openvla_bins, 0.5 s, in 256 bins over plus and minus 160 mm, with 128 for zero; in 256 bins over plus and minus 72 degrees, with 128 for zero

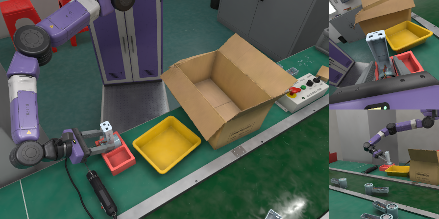R -209 109 860, 68 -7 73, 55 70 -45, 56. Camera 802, 0 -66 -75

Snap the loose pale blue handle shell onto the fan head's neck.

130 112 105 128 128 128 129
